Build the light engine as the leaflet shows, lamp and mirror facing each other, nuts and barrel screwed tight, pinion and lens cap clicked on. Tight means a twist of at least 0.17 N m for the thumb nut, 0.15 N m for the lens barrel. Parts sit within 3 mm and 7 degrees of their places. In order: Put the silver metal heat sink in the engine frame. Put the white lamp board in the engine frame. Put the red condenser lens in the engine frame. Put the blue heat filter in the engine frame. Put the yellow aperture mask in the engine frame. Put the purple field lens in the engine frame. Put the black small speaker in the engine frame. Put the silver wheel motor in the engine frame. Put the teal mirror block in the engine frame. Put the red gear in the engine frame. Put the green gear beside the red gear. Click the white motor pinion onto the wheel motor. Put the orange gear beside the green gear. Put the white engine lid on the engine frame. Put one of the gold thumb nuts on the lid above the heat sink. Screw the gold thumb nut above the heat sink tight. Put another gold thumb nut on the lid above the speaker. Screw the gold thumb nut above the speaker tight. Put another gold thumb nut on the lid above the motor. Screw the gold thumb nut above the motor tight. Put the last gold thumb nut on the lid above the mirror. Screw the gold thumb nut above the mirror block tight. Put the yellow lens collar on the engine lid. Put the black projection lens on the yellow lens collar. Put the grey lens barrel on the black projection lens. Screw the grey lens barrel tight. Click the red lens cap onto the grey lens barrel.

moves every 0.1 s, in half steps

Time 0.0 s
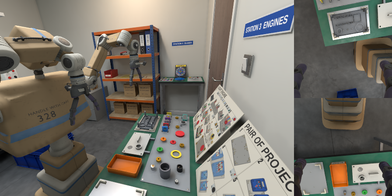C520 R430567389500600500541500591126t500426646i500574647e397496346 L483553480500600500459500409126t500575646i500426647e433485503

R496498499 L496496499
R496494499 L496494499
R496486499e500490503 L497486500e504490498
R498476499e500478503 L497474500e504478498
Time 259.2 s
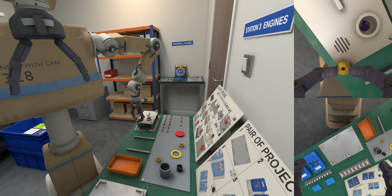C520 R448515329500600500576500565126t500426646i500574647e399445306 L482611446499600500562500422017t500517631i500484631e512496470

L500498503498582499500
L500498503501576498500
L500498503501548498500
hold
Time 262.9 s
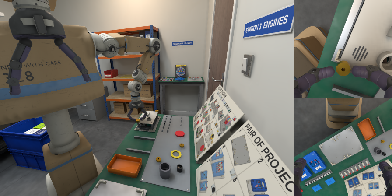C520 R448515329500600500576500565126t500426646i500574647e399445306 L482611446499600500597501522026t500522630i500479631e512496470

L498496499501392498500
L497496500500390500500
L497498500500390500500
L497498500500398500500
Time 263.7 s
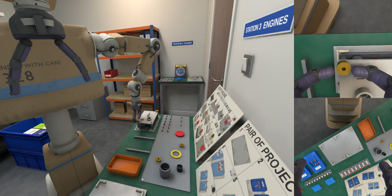C520 R448515329500600500576500565126t500426646i500574647e399445306 L482611446500600500527500596026t500522630i500479631e512497470

L497498500500502500500t500495500i500506499
L499498502500504500500
hold
L497498500500508500500t500502500i500505500
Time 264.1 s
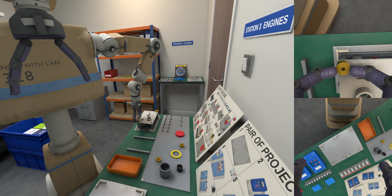C520 R448515329500600500576500565126t500426646i500574647e399445306 L482611446499600500528500596019t500518630i500483631e512496470

L497498500500530500500t500499499i500505498
L497498500500550500500t500493496i500512493
L499498502500540500500t500488493i500519488
Lt500488493i500520487
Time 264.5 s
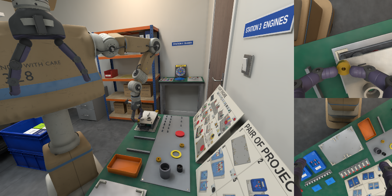C520 R448516329500600500576500565126t500426646i500574647e399445306 L482611446499600500551501586017t500518629i500484631e512496470

Lt500486492i500522486
hold
L497496500500506500500
L497498500498534499500
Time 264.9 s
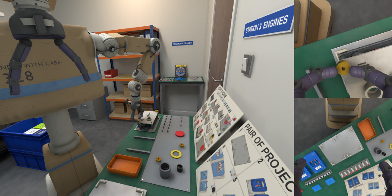C520 R448516329500600500576500565126t500426646i500574647e399445306 L482611446499600500556501583017t500518630i500484631e512496470

L496498502498564499500
L496498502500578500500
L496498502500576500500
L496498502500548500500
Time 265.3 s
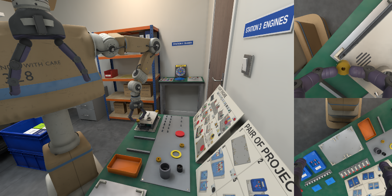C520 R448516329500600500576500565126t500426646i500574647e399445306 L482611446499600500590501544017t500518630i500484631e512496470

hold
hold
L499498502
L499498502500500500500
hold
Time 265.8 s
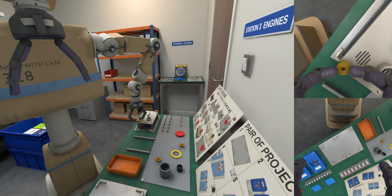C520 R448515329500600500576500565126t500426646i500574647e399445306 L482611446499600500591501541017t500518630i500484631e512496470

L499498502498506499500
L499498502498532499500
L497498503500558500500
L497498503501574498500
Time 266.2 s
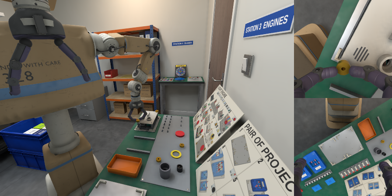C520 R448515329500600500576500565126t500426646i500574647e399445306 L482611446499600500599501514017t500518630i500484631e512496470

L497498503500572497500
L497498503498546499500
L499498502500518500500
hold
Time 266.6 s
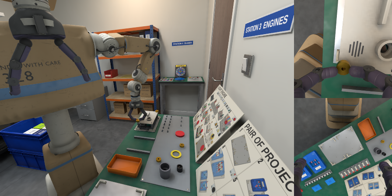C520 R448515329500600500576500565126t500426646i500574647e399445306 L482611446499600500599501486017t500518630i500484631e512497470

hold
L499498502500518500500
L499498502500536500500
L500498503500546500500
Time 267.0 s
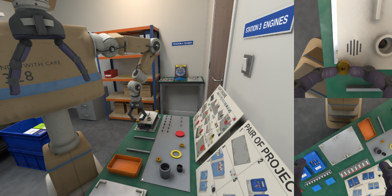C520 R448516329500600500576500565126t500426646i500574647e399445306 L482611446499600500596501471017t500518630i500484631e512497470

L500498503498544499500
L500498503498528499500
hold
hold
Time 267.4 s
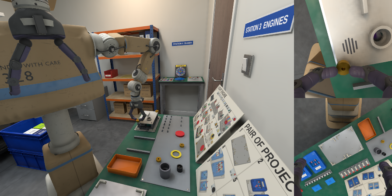C520 R448515329500600500576500565126t500426646i500574647e399445306 L482611446499600499590501456017t500518630i500484631e512496470

L499498502501518498500
L499498502501530498500
L500498503500524500500
hold
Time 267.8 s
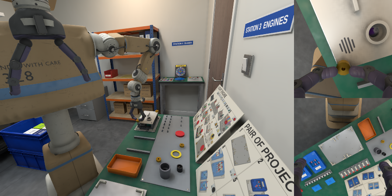C520 R448516329500600500576500565126t500426646i500574647e399445306 L482611446499600500583501444017t500518630i500484631e512496470

hold
L497498500500500500500
hold
hold
hold
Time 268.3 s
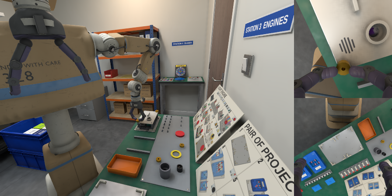C520 R448515329500600500576500565126t500426646i500574647e399445306 L482611446499600500583501444017t500518630i500484631e512496470

L497498500500500500500
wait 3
Lt500487492i500522486
Lt500494497i500511495
Lt500501500i500500501
Lt500503500i500498500
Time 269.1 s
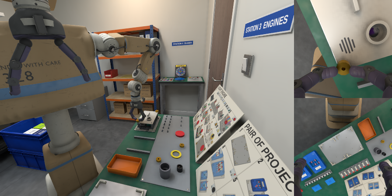C520 R448516329500600500576500565126t500426646i500574647e399445306 L482611446499600500583501444017t500518630i500484631e512496470

Lt500505500i500495500
Li500493500
hold
Li500498500
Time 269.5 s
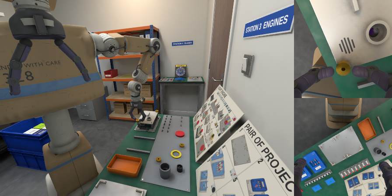C520 R448515329500600500576500565126t500426646i500574647e399445306 L482611446499600500583501444028t500523630i500478631e512496470

hold
L497496500
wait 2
L498496499i500500499
L509488492501494498500t500501500i500498499
L523480482501484498500
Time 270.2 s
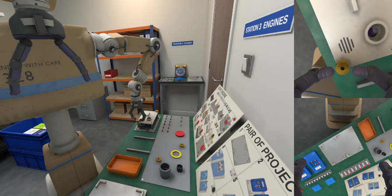C520 R448515329500600500576500565126t500426646i500574647e399445306 L483610445499600500584501445029t500523630i500478630e512495470

L540482465500464500500
L557488451500442500500
L567494442500430500500
L573496438500422500500
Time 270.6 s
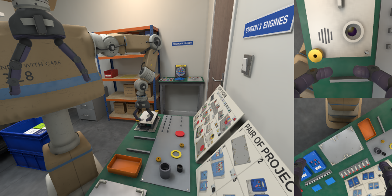C520 R448516329500600500576500565126t500426646i500574647e399445306 L494608436499600499598501478031t500524630i500476630e513494468

L573496438503420500500
L574496437503420500500
L571498437503422500500
L573498436500420500500
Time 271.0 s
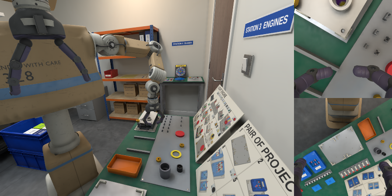C520 R448515329500600500576500565126t500426646i500574647e399445306 L510608423499600500594501535031t500524630i500476630e514505466

L571498437500422500500
L571498437501420498500
L570498439503422500500e517550439
L570498439503422500500e528526429
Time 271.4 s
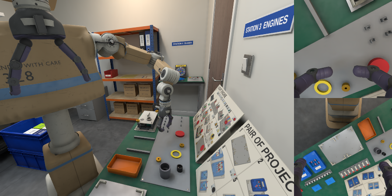C520 R448515329500600500576500565126t500426646i500574647e399445306 L526608410499600500561501580031t500524630i500476630e516518457

L574500434501420498500e530516421
L570508439500424497500e527510421
L557530451500446497500e515518429
L538550467500470497500e502530442
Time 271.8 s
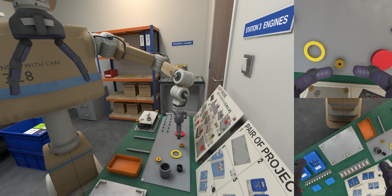C520 R448515329500600500576500565126t500426646i500574647e398445306 L540612397499600500514500599031t500524630i500476630e521521442

L520556483500486497500
L507546495
L499526502
hold
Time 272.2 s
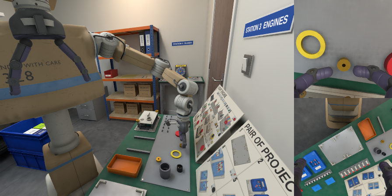C520 R448515329500600500576500565126t500426646i500574647e399444306 L543621395499600500508500600031t500524630i500476630e520526436

L496498502
hold
L497498500501498498500
L497502500501486498500
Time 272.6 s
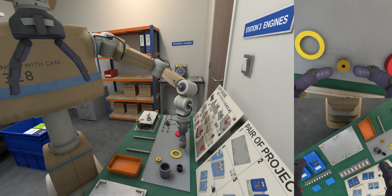C520 R448515329500600500576500565126t500426646i500574647e399444306 L543622395500600500508500600031t500524630i500476630e520526436

L497506500500474500500
L497508500500468500500
L497508500500468500500
L497514500501478498500
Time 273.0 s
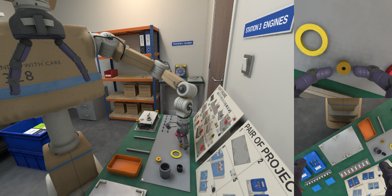C520 R448515329500600500576500565126t500426646i500574647e399444306 L543624395500600500487500599031t500524630i500476630e519528435

L497516500500490497500
L496510502
hold
L497498500500500500500
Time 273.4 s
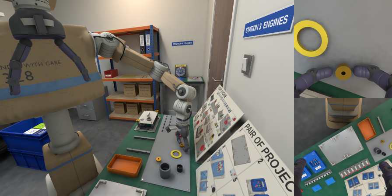C520 R448515329500600500576500565126t500426646i500574647e399444306 L543627395501600500482500598031t500524630i500476630e518530434

L497496500
hold
Lt500494500i500505500
hold
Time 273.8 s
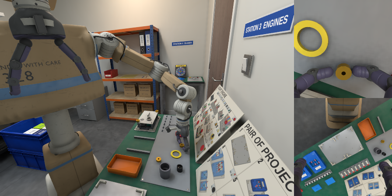C520 R448515329500600500576500565126t500426646i500574647e399444306 L543627395500600500482500598026t500521630i500478630e518530434

hold
Lt500498500i500505500
Lt500503500i500501500
Lt500501499i500504499
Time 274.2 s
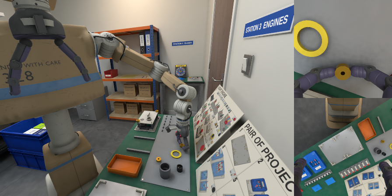C520 R448515329500600500576500565126t500426646i500574647e399444306 L543627395500600500482500598022t500520630i500481631e518530434

Lt500497497i500507496
Lt500495497i500509495
L497492500i500507496
L497476500t500494498i500508497
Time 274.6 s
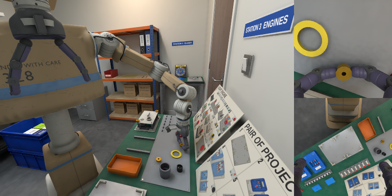C520 R448515329500600500576500565126t500426646i500574647e399444306 L543626395500600500482500598019t500519629i500484629e518529434

L497454500500498500500
L496430502500490500500t500494498
L492414509500480500500t500494498i500509497e517456527
L482420534500468500500e515442547
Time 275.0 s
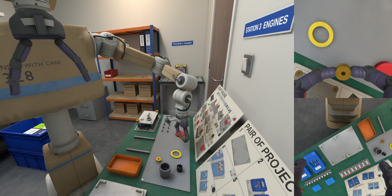C520 R448516329500600500576500565126t500426646i500574647e399444306 L543612396501600500472500596018t500518629i500483630e520523439

L464436561499456502500e505438569
L449462588500446503500e489444585
L441484602500442503500
L438496608500440503500
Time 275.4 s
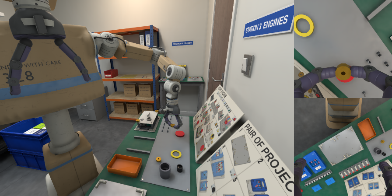C520 R448515330500600500576500565126t500426646i500574647e399444306 L533606414501600500439500579018t500518629i500483630e519511456

L440498606499442502500
L440496609499440502500
L438496608499440502500
L438496608499442502500
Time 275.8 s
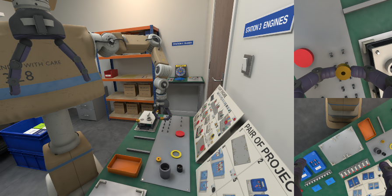C520 R448515329500600500576500565126t500426646i500574647e399445306 L520606437500600500411500546018t500518629i500483630e513494468

L440496606500444500500
L440496606500442500500
L441496604499442502500
L442496606499442502500
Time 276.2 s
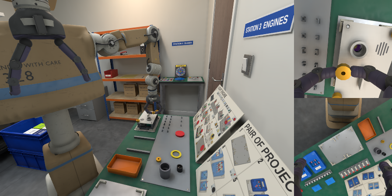C520 R448515329500600500576500565126t500426646i500574647e399445306 L509606456499600501401499511018t500518629i500483630e510481471

L441496610498442499500
L442496603498446499500
L446496596498448499500
L455498575500458500500
